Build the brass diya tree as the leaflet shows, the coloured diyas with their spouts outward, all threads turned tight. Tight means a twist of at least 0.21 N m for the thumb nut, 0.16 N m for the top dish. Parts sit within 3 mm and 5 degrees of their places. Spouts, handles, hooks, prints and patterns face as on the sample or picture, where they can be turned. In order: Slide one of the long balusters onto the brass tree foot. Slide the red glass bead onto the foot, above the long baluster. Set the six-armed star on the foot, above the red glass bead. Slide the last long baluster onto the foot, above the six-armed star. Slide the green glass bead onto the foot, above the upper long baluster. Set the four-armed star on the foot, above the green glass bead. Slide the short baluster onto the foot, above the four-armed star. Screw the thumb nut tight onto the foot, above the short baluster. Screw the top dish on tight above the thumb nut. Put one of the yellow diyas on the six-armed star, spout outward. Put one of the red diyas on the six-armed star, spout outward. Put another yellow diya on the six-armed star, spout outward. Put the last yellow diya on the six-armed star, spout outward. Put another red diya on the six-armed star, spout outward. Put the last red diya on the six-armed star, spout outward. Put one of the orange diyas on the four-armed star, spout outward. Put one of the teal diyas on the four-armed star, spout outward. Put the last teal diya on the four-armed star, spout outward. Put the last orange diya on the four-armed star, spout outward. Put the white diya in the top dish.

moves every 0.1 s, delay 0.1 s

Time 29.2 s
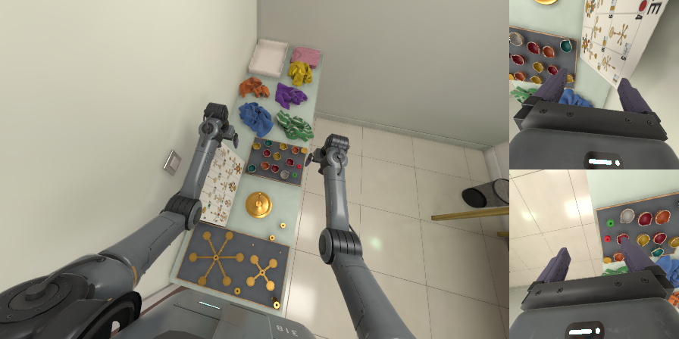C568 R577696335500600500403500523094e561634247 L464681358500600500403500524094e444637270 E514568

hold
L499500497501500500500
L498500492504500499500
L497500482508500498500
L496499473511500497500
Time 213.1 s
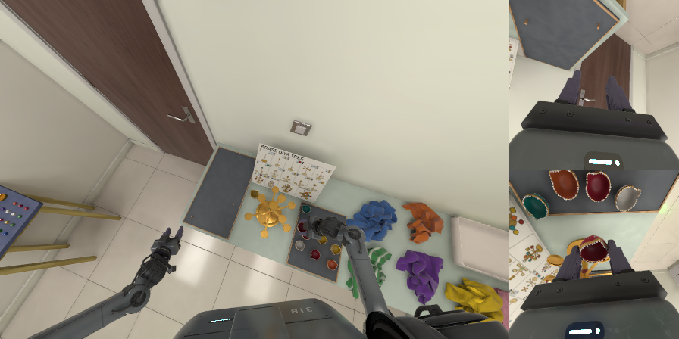C569 R556727260470595505480499402049e583639182 L406707257493574567400500490047e366600185 E494569

R466503499501512500500
R480509500501507500500
R493512500
R499508501
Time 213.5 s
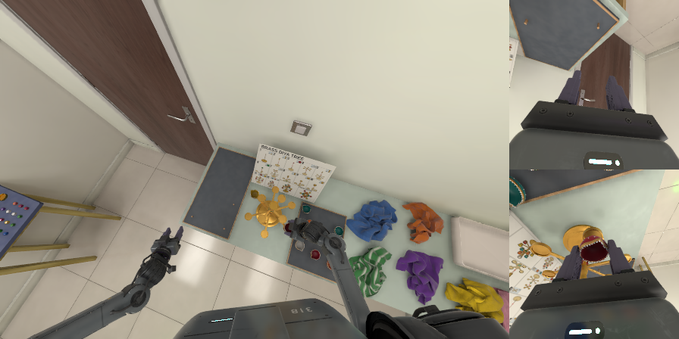C569 R542728259472595511463500407049e576638177 L406707257493574567400500490047e366600185 E494569

hold
hold
hold
R501503500
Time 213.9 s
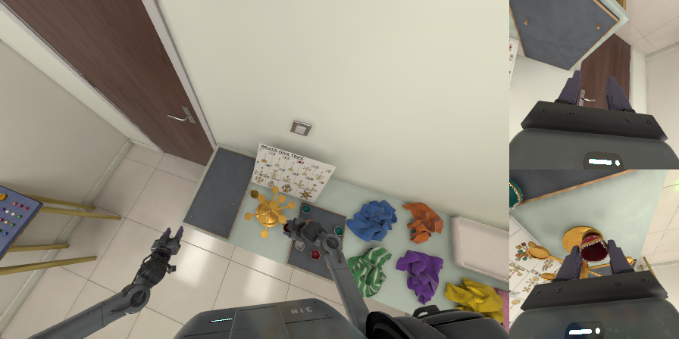C569 R541730259472595511463500407049e576638177 L406707257493574567400500490047e366600185 E494569

R501507500500500500513
R501505500
hold
hold
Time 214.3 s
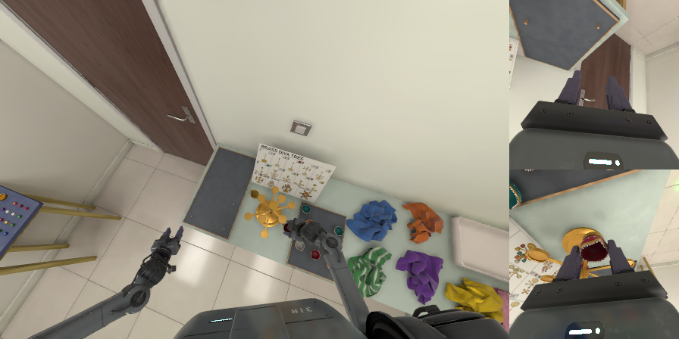C569 R542731259472595511463500407049e576638178 L406707257493574567400500490047e366600185 E494569

hold
hold
R500499500
R500494500
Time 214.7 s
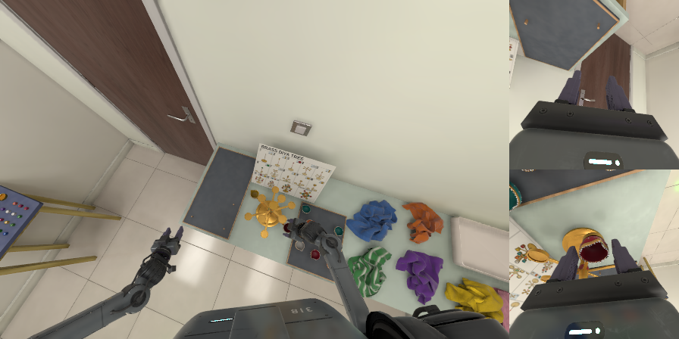C569 R542731259472595511463500407062e576638178 L406707257493574567400500490047e366600185 E494569

R501487500e494498494
R506478498500501500500
R514476496500503500500
R528492493500505500500
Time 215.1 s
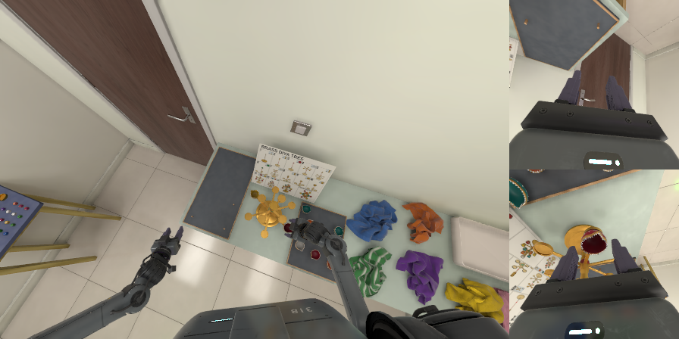C569 R545723258472595512461500408062e574636174 L406707257493574567400500490047e366600185 E494569

R538511490500506501500
R543521487499507500500
R543523487500507500500
R542523488500507500500e509497498
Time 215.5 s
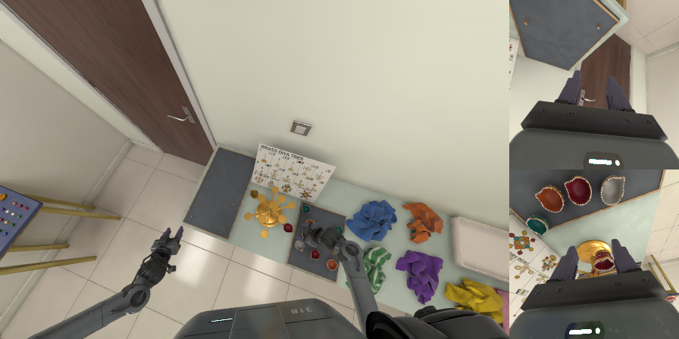C569 R563730253473595515452500412062e580634172 L406707257493574567400500490047e366599185 E494569

R542522488500507500500
R542522489500507500500
R543522488500507499500
R539521489500507499500
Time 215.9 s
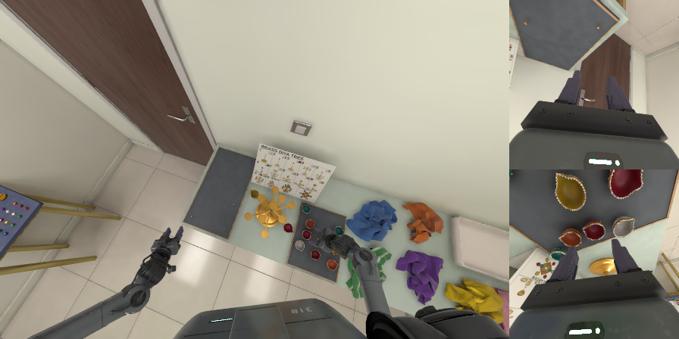C569 R579739249474595517444500417062e583634172 L406707257493574567400500490047e366599185 E494569

R534518491500506500500
R524512494500504500500
R515507496500502500500
R507504497500501500500
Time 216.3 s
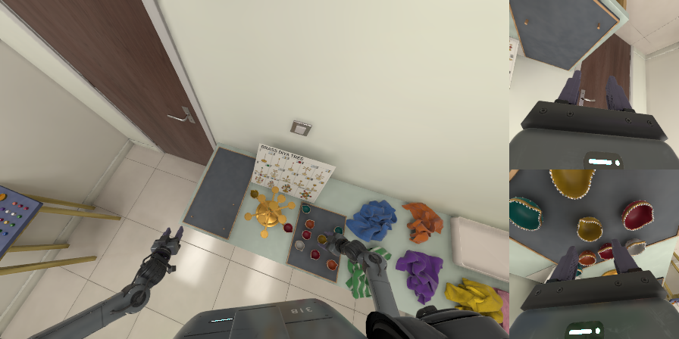C569 R592746245476595519438500422062e588634175 L406707257494574567400500490047e366599185 E494569

R503502499
hold
hold
hold
R500505500500501500500
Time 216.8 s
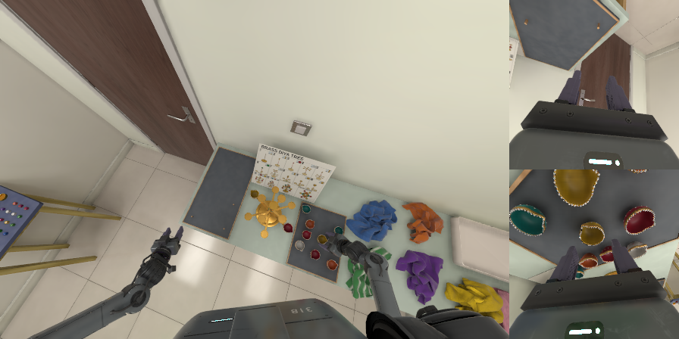C569 R594747245476595519437500422062e589634176 L406707257493574567400500490047e366600185 E494569

R500511501
R500518501500501500500
R501522501
R501519500
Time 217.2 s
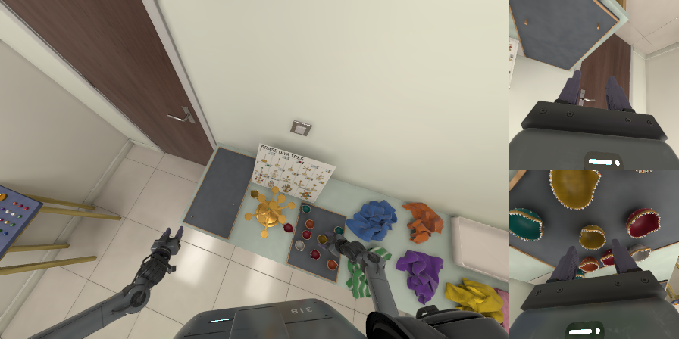C569 R594753245476595519436500423062e589636181 L406707257493574567400500490047e366600185 E494569

R501513500
R501507500
hold
hold
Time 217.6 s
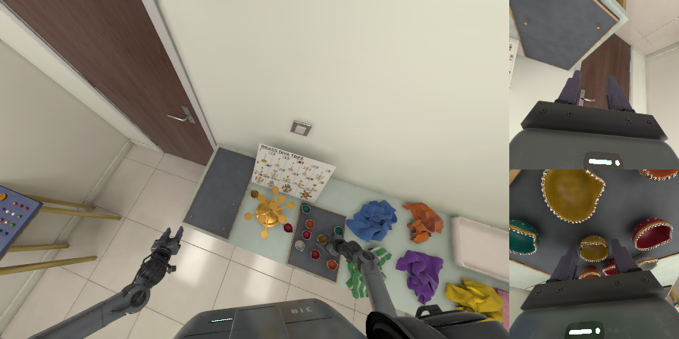C569 R594758245476595519436500423062e589637184 L406707257493574567400500490047e366600185 E494569

R500500500500500499460
R500500500500500499460
R499500499500500500460
Re496501500
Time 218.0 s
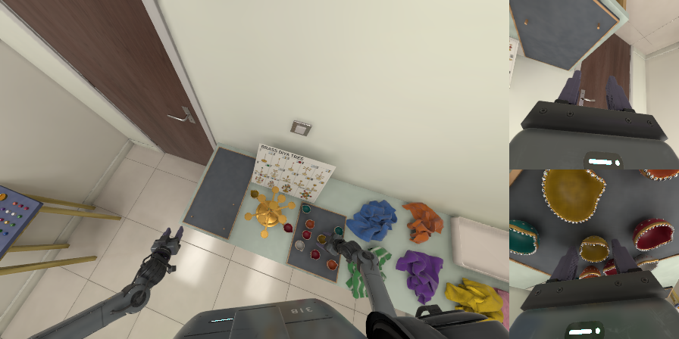C569 R594758245477595520436500423062e589637183 L406707257493574567400500490047e366600185 E494569

R500500500
R500500501500501500460
R500500501500500500490
R500500500500500500490
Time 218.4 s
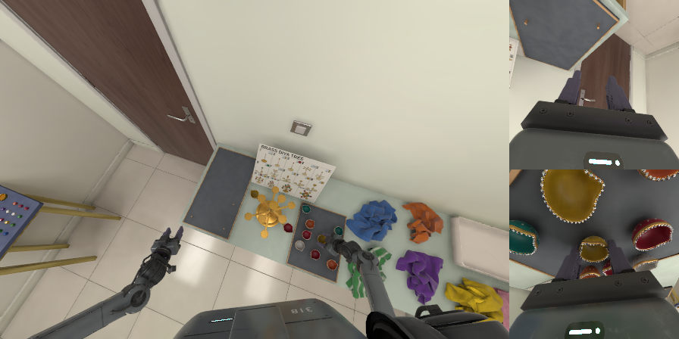C569 R594758245477595520436500424050e588638183 L406707257493574567400500490047e366600185 E494569

R500500500500500500490
hold
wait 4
R500493500
R500485500
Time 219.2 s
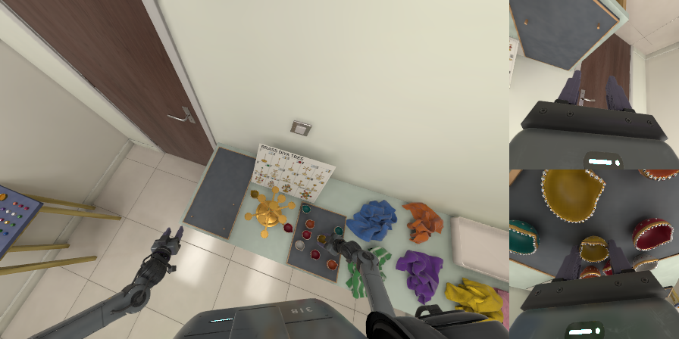C569 R594758245477595519436500423050e588638184 L406707257493574567400500490047e366600185 E494569

R499473501
R495463504500499500500
R487462513500495500500
R477467523500492501500
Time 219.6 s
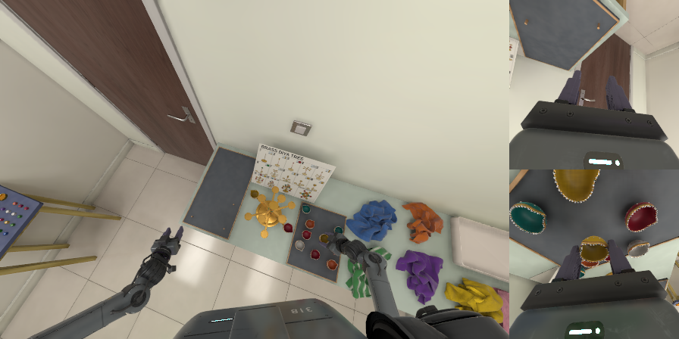C569 R591743248477595519438500421050e588634175 L406707257494574567400500490047e366600185 E494569

R469476532500490501500e497507511
R466483534500488500500
R464486536500488500500
R466486536500488500500
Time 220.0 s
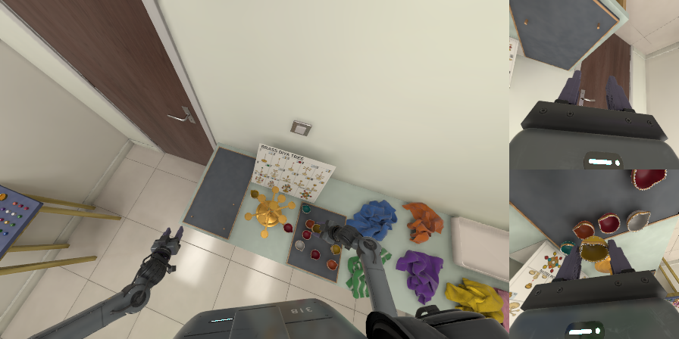C569 R577734262474595514452500412050e587637182 L406707257493574567400500490047e366599185 E494569

R466485536500488501500
R465486535500488501500
R465486535500488500500e490511537
R466487535500488500500e488510539
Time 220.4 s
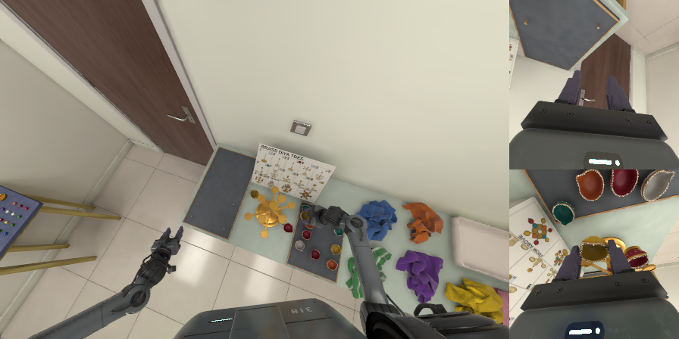C569 R561727278471595509470500405050e584642197 L406707257493574567400500490047e366599185 E494569

R469494532500489500500e489508538
R475502526500491500500
R485509515500495500500
R494512506500498500500
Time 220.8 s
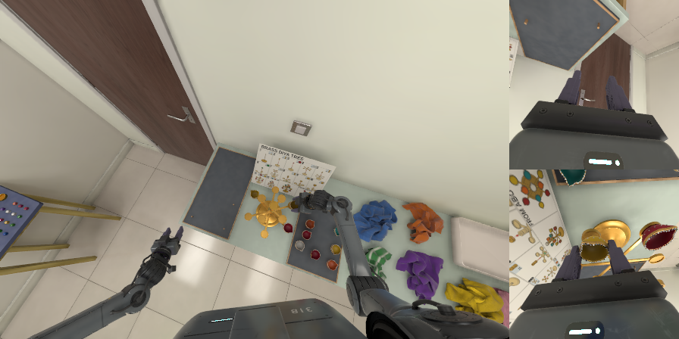C569 R551727289470595505482500402050e581645209 L406707257493574567400500490047e366600185 E494569

R500508500
R501502500
hold
hold
R500504499
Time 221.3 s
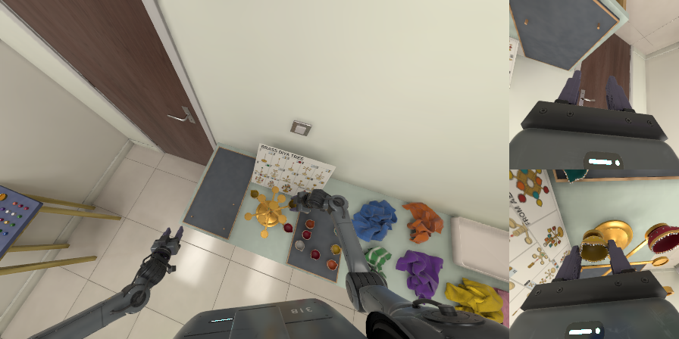C569 R550729290470595505483500401050e581645212 L406707257493574567400500490047e366599185 E494569

R500507499500500500512
R500505500
hold
hold
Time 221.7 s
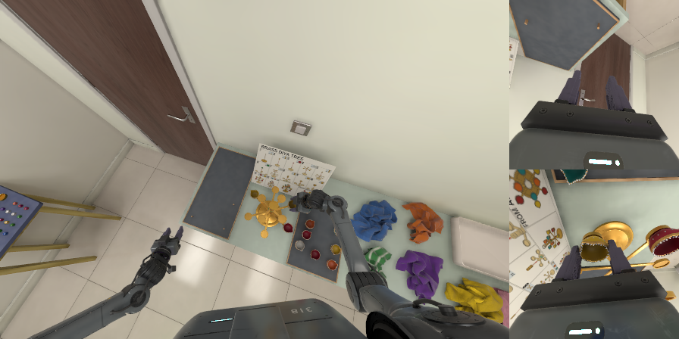C569 R550731289470595505483500401054e581645212 L406707257493574567400500490047e366599185 E494569

R500499500
R500493500
R501486499
R505477494500497500500
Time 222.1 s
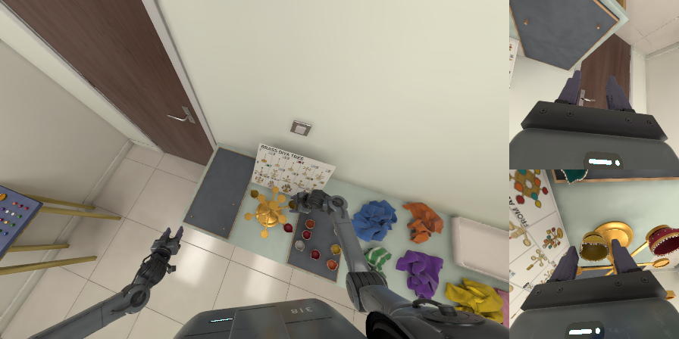C569 R550729289470595505483500401062e581645211 L406707257493574567400500490047e366599185 E494569

R513474487500494498500
R524489477499489496500
R533508468499485495500e521493485
R537515465500483495500e524491480
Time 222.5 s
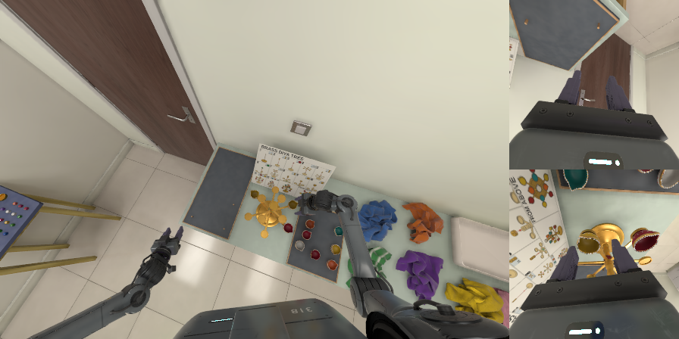C569 R556722284473596502492500400062e585644208 L406707257493574567400500490047e366599185 E494569

R537516464500483495500
R537517465500483495500
R537517465501483495500
R537517466502484495500
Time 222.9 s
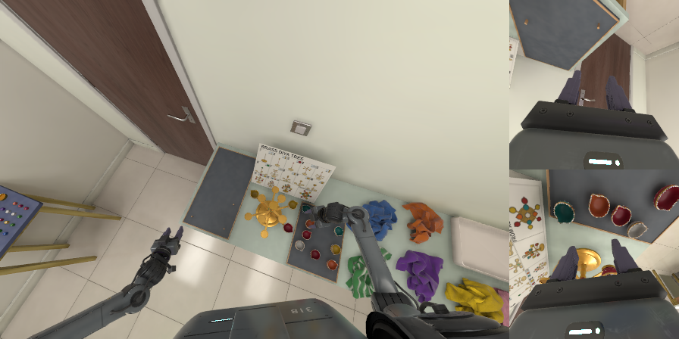C569 R575730266482598496522500402062e600637197 L406707257493574567400500490047e366599185 E494569

R537516466502484495500
R537516466502483495500e522481481
R537516466502483495500
R536516466502483495500
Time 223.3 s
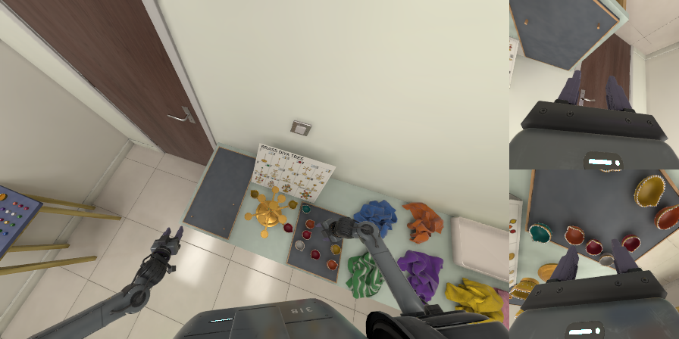C569 R591737251490599495546500411062e610628188 L406707257494574567400500490047e366599185 E494569

R536516467503484495500
R533515469504485496500
R529513473503486497500
R522509481502490497500
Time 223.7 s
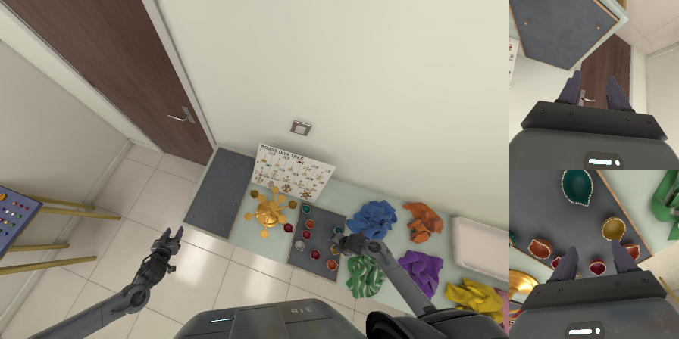C569 R605744238497600497564500423062e617621185 L406707257494574567400500490047e366599185 E494569

R513506489502494498500
R506503494
R502501497500499500500
hold
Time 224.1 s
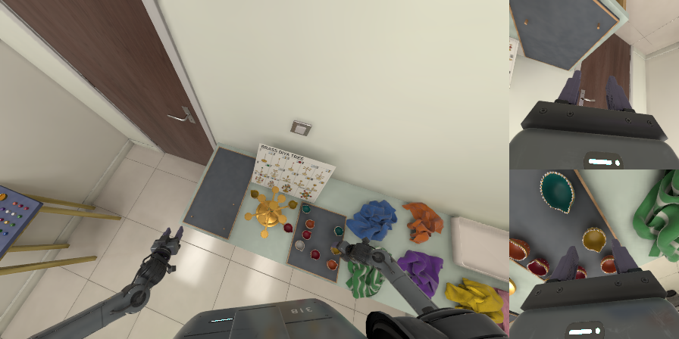C569 R612747232500600500572500431062e620618183 L406707257493574567400500490047e366599185 E494569

R500500500
hold
hold
R500505501
R500512501
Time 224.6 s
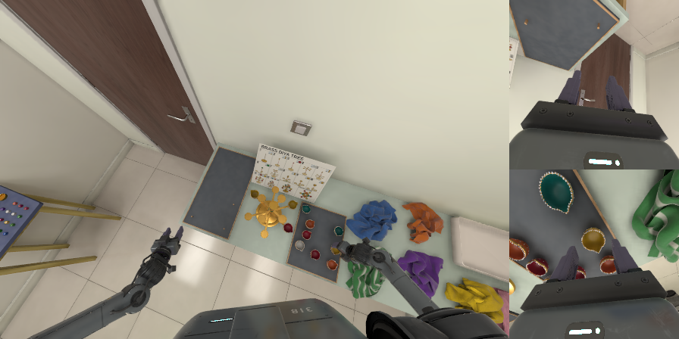C569 R612747232500600500572500431062e619618184 L406707257493574567400500490047e366599185 E494569

R499519501
R500523501
R500519501
R500513500
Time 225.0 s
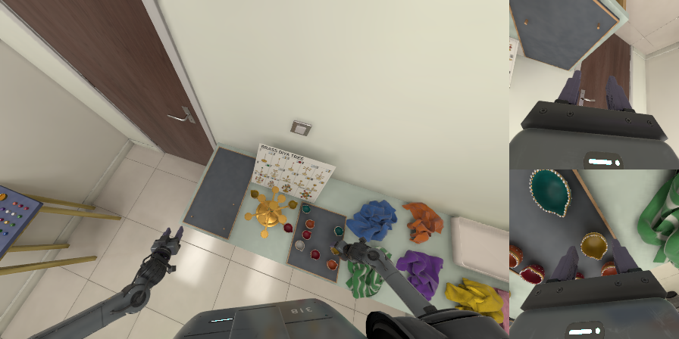C569 R612754232500600500572500431062e616623187 L406707257493574567400500490047e366599185 E494569

R500507499
hold
R500500500500501500500
R500499500500501500460
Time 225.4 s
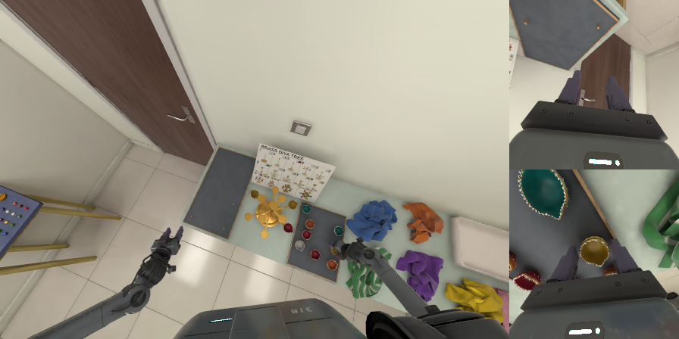C569 R612758232500600500572500431062e614625189 L406707257493574567400500490047e366599185 E494569

R500500500500500500460
R501500500500500500460e497501497
hold
R499500499500500500460
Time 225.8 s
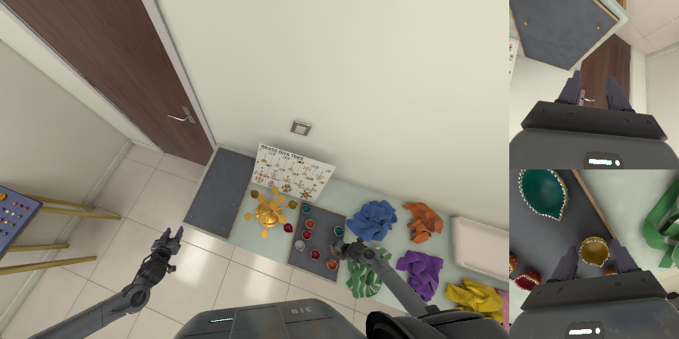C569 R612758232500600500572500430058e614625189 L406707257493574567400500490047e366599185 E494569

R500500500500500500490
R500500500500500500490
R500500500500500500490
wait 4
R500493500
